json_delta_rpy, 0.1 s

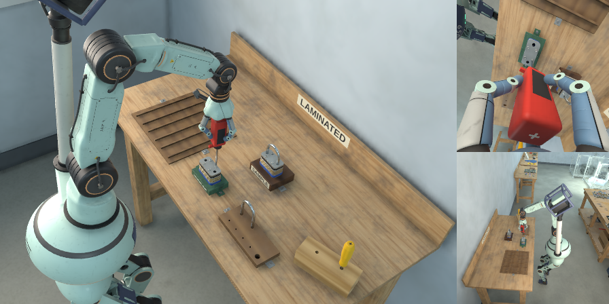R 379 78 234, 1 -1 -100, 100 6 1, 40, tips 0 -25 145, 25 15 146, -26 15 146. Base. Camera -16 -995 1317, 26 65 -71, 94 -33 5

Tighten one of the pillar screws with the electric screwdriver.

{"arm": {"position": {"x": 0.1, "y": 0.0, "z": -0.5}, "grip": 0.18}}
